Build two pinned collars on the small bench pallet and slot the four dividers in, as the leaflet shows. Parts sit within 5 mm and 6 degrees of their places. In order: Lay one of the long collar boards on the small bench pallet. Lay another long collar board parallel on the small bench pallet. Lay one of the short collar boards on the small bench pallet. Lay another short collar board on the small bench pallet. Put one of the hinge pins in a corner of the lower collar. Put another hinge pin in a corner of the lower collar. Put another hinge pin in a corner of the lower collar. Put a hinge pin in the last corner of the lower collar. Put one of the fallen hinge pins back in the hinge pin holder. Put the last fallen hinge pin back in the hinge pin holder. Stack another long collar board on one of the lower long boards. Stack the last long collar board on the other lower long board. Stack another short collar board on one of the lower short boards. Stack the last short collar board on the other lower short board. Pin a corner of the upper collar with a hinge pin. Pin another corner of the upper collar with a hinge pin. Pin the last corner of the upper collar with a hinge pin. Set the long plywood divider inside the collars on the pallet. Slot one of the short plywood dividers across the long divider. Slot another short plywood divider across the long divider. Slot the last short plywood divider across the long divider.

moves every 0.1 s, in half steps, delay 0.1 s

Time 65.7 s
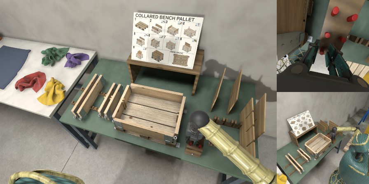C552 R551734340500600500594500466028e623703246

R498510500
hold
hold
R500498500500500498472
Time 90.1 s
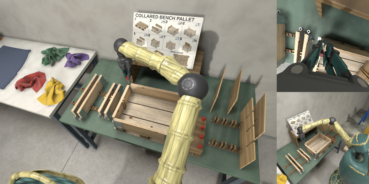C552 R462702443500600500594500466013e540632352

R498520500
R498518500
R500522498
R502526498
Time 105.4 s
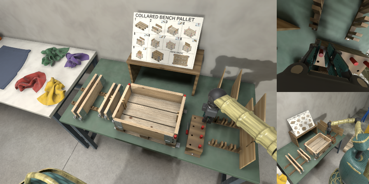C552 R581736373500600501465501406014e616650261

hold
hold
R498486502
R498470502
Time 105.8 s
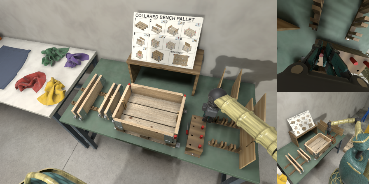C552 R581735373500600501465501406013e616650260

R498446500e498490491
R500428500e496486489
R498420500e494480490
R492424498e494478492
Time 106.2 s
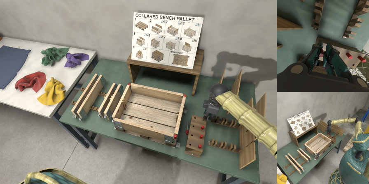C552 R581723373499600501465501406013e615647258

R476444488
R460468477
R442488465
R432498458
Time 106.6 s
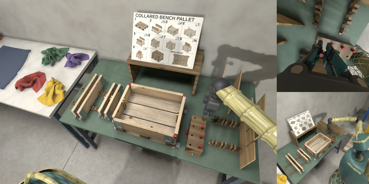C552 R575713369500600501465501406013e614644255

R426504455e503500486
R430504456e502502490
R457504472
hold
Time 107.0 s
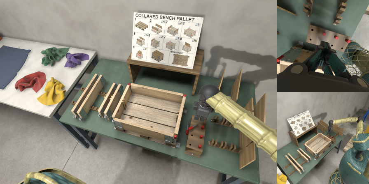C552 R560714360500600501465501406000e615643253

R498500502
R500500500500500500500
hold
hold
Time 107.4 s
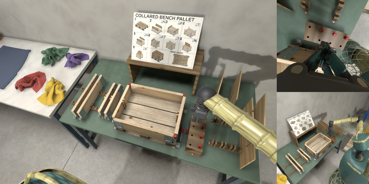C552 R560714360500600501465501406000e615643253

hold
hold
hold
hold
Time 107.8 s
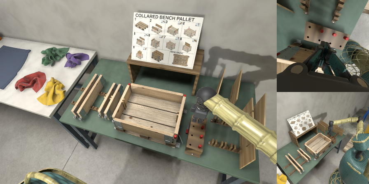C552 R560714360500600501465501406000e615643253

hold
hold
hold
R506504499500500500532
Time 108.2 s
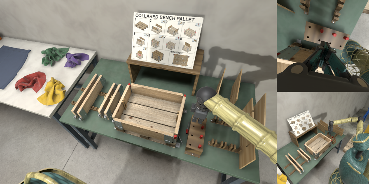C552 R560714360500600501465501406000e615643253

R516510500
R533520497
R548530496
R552534495
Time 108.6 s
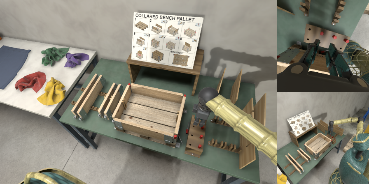C552 R565717359500600501465501406032e616647250

R548532496e512530484
R535526498e508524490
R521518499e505516495
R511510498e502510498
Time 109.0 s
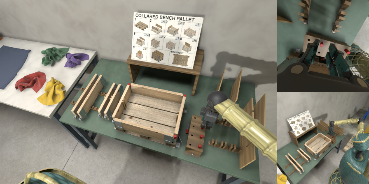C552 R575724359500600501465501406032e619652247

R504506499e500502500
Re500502502
hold
hold
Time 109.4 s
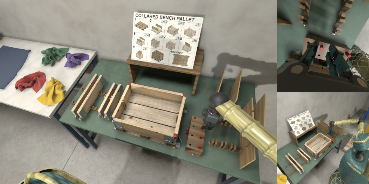C552 R576725359500600501465501406032e619653247

R498508500498500500496
R498520502
R498534502
R500540500
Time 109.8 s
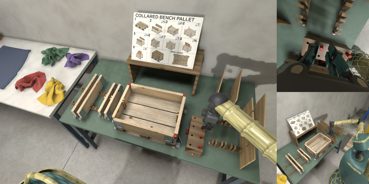C552 R575729359500600500465500406028e619653248

R500536500
R498528500
R498518500e504512501
R500508500
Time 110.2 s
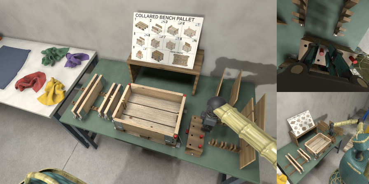C552 R576735359500600500465500406028e619655249

R500502500
hold
R498498500500498500482
hold
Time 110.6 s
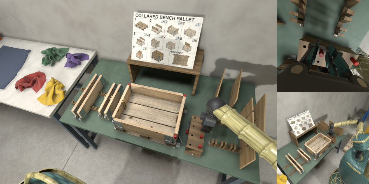C552 R576736359500600500466500406028e619655249

R500500500500500500500
hold
hold
hold
hold
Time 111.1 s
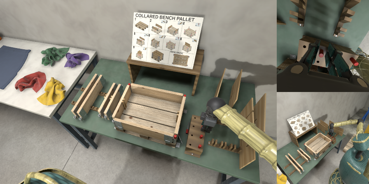C552 R576736359500600500466500406014e619655249

hold
hold
R498498500500500500496
R498498500500500500505
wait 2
R498490502
R498480502
R498462500
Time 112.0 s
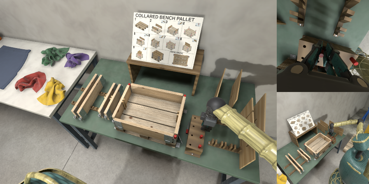C552 R576735359500600500466500406014e619655249

R500448500
R500442500
R498446500e497490493
R498460500
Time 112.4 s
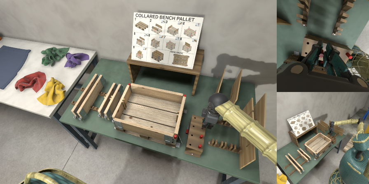C552 R576724359500600500466500406014e618652247

R498472500
R500484502
R500490500
hold
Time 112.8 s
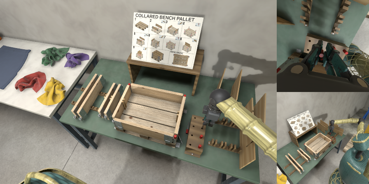C552 R576719359500600500466500406014e618651247

R498498500
hold
hold
hold
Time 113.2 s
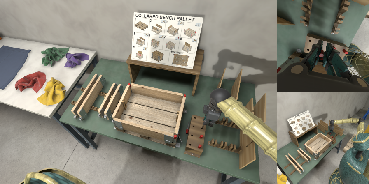C552 R576719359500600500466500406014e618651247

R488494499
R470490497
R446484494
R426484492e490476518
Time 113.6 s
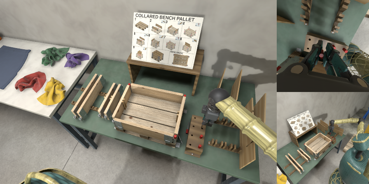C552 R572717358500600500466500406014e617648248

R418492490e488476524
R422506491e488478526
R444528492e493490523
R468550495e500506520
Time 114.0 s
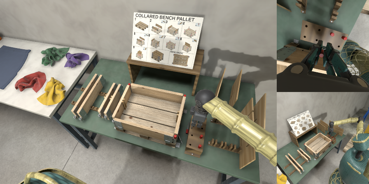C552 R555717356501600500466500406014e614643254

R488562497e505516515
R498564500e503518515
R498552500e504516509
R498536500
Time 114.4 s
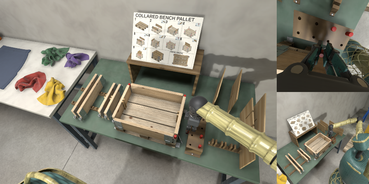C552 R553730356500600500466500406014e615646257

R498520500
R500510500
hold
hold
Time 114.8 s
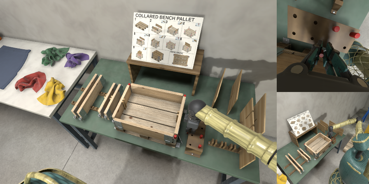C552 R553734356500600500466500406014e615647258

hold
R500508500
R502518502
R503522505500502500500
R504518509
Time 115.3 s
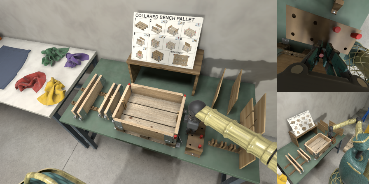C552 R553737356500600500466500406014e615648259

R506508512
R507502516
R507500522
R508500526e493496521
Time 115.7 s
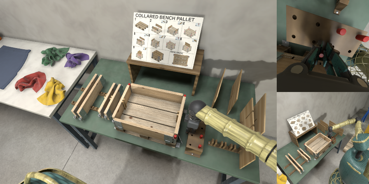C552 R555739359500600500465500406014e614647261

R508498528e495500521
R510498529e493498521
R511498531e493498521
R509500531
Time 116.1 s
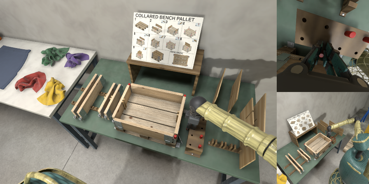C552 R557739365500600500465500406014e613647266

R509500531
R510498529
R510498529
R509500531
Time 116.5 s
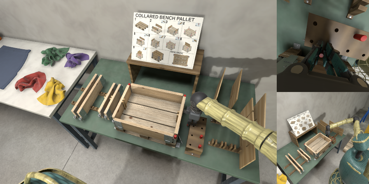C552 R560739373500600500465500406014e611645271

R509500531
R512498529e493502521
R510498527e496506520
R509500525
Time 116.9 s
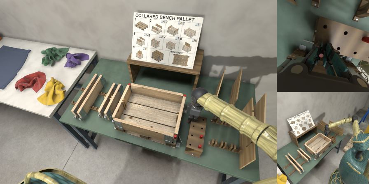C552 R562739379500600500465500406014e610645275

R504500517
R502498509
hold
R500498502
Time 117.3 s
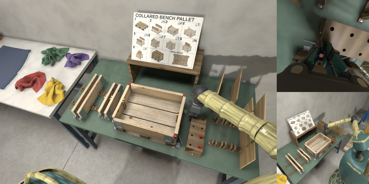C552 R563739382500600500465500406014e609645277

hold
hold
hold
R503500507
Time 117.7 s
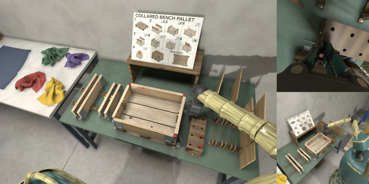C552 R563739382500600500465500406014e609645277

R505500515
R507500524
R508498526
R510498527500498498500
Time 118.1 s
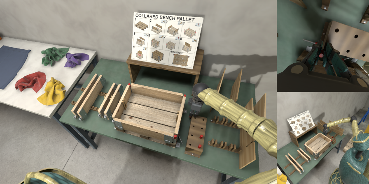C552 R564739386500600500465500406014e607644281

R511498525e494504517
R511500523
R512500519
R512498519
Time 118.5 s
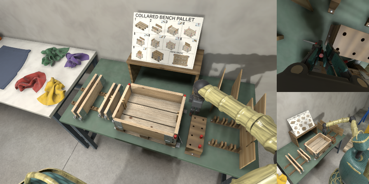C552 R567739391500600500466500406014e606645284

R512498519
R512500519
R512500519
R510498519
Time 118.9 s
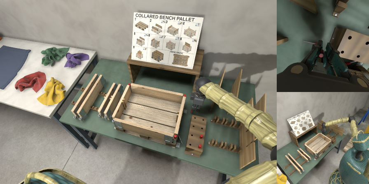C552 R570739396500600500466500406014e605645287

R510498519e497506512
R508498512
R505500507
hold
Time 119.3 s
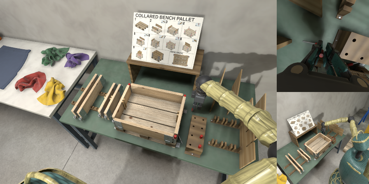C552 R572739398500600500466500406014e604646289

R500498502
hold
hold
hold
R492492492
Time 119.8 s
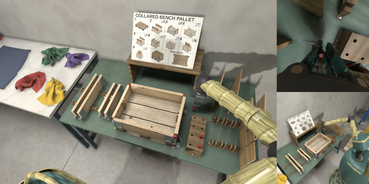C552 R572739399501600500466500406014e604646289

R484486482
R468482468498502502500
R454482457e508490475
R449484443e512492464
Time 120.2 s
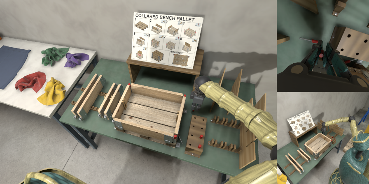C552 R564735391500600499465499406014e605643285

R452490430500500500500e516494454
R458494423e518496449
R460496421e518498449
R460498421e517502451
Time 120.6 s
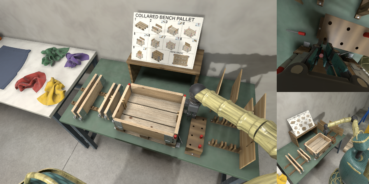C552 R557735377500600500465500406014e609642274

R460498421e517506453
R462500422e516508454
R463500428e513508460
R464500441e509504469
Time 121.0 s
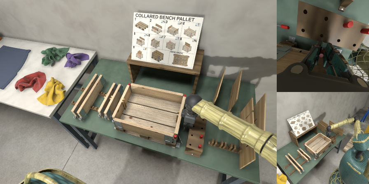C552 R549735360500600500465500406014e612644264

R467500456e506502481
R478502472501500506500
R489504485505500515500
R498506491507500522500
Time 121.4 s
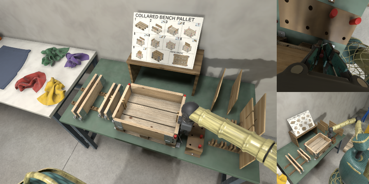C552 R544735353495600501465500406014e615647259

R501508496508500526500
R500512498508500520500
R500514498506500512500
R498516500
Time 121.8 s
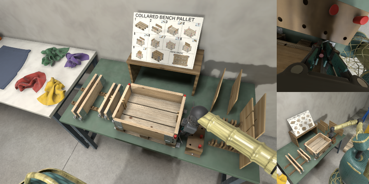C552 R544738353481598506465499406014e619656251

R498518502500500500500
R499510506496500491500
R498500508494500482500e482464543
R497492512491500475500e475452556
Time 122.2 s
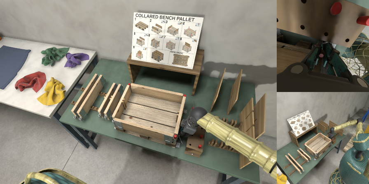C552 R544740354487599504465499406014e617652255

R500492510491500475500
R506494508494500482500
R514498503496500491500
R518500500
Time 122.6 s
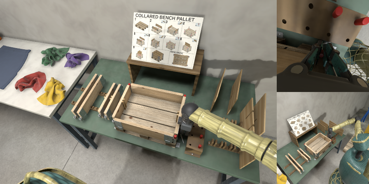C552 R545739355500600499465499406014e613645263

R518500500
R512498501
R508498502
hold
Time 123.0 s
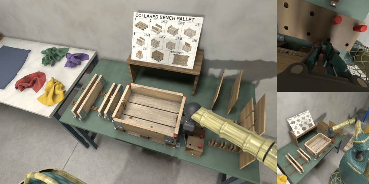C552 R549739355500600499465499406014e614646261

R500498500
hold
hold
hold
R506500499
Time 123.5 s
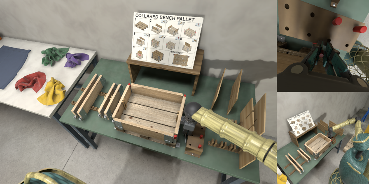C552 R549739355500600499465499406014e614646261

R513500499
R516498502502498498500
R515498505
R510498510
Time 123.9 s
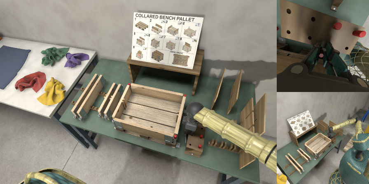C552 R552739356500600500466500406014e615647259

R507500516e500504508
R508500520
R508500520
R507498524
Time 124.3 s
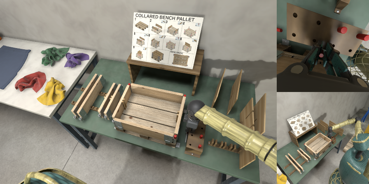C552 R554739360500600500466500406014e614647262

R510498529
R511500531
R511500531
R509498531
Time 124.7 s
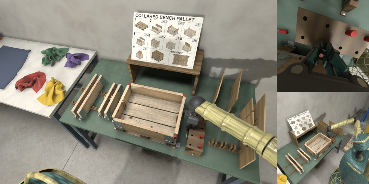C552 R556739366500600500466500406014e612645266

R511498531e493498521
R511500531e495504521
R511500531
R509500531
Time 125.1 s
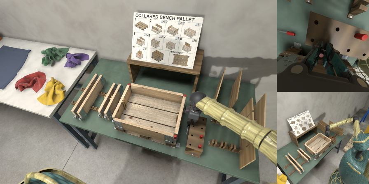C552 R559739373500600500466500406014e611645271

R509498531
R511498533
R511498533
R511500531e493504521
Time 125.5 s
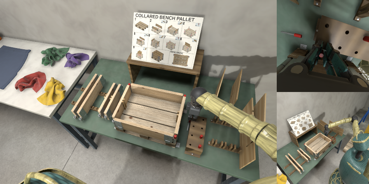C552 R561739380500600500466500406014e609644276

R509500531e495506521
R511500531
R511498531
R511498525
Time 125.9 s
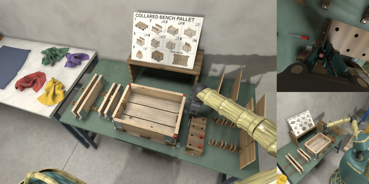C552 R564739387500600500466500406014e607644281

R512498519
R512498511
R513498507
R509500504
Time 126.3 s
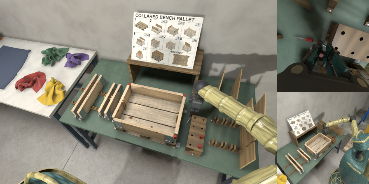C552 R567739390500600500466500406014e607644282

R507500504
hold
hold
hold
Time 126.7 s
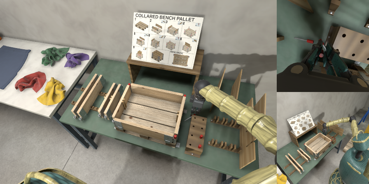C552 R568739390500600500466500406014e607644283

R497498497498500498500
R495498497497502495500
R500498500497502493500
R505498503
